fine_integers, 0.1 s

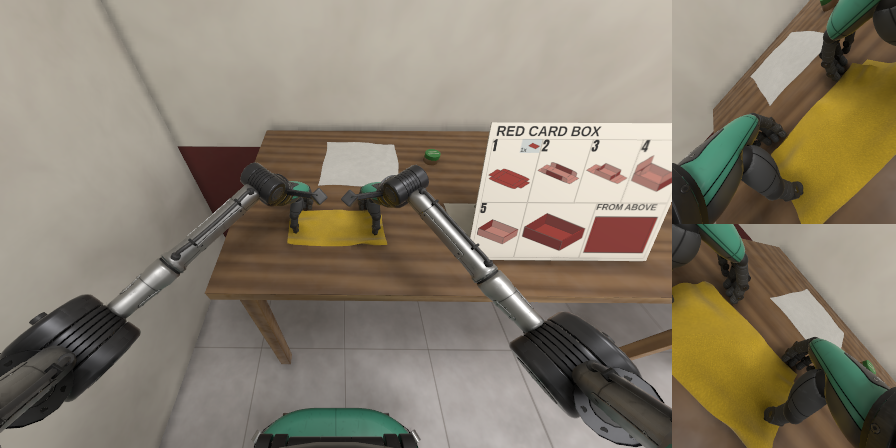R 590 -88 815, 2 -1 -100, 97 25 2, 75, tips 15 0 124, 21 90 125, 4 90 125, -12 90 122, -27 90 109. L 593 90 815, 1 -1 -100, -96 27 -1, 73, tips 15 -2 124, 21 -90 125, 4 -90 125, -12 -91 121, -28 -93 108. Base. Head 0 42. Camera 130 0 1306, 66 0 -75, 0 -100 0
58986,-8790,81455,19077,24737,85,7521,1461,-8,12397,2088,9006,12537,433,9020,12512,-1238,9040,12200,-2721,8986,10897,59308,8986,81455,-18974,24971,-170,7335,1451,-194,12389,2077,-9042,12535,367,-9015,12498,-1233,-9121,12134,-2764,-9258,10797,0,0,0,-8,7337

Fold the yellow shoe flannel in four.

59404,-8704,81219,19032,24689,3,6008,1561,1292,12497,2088,8406,12537,433,8720,12512,-1238,8451,12201,-2712,8631,10908,59627,8984,81119,-18972,24952,-218,5709,1557,-861,12474,2125,-9101,12551,370,-9058,12585,-1226,-9100,12112,-2750,-9205,10778,1,-3,0,-34,7337
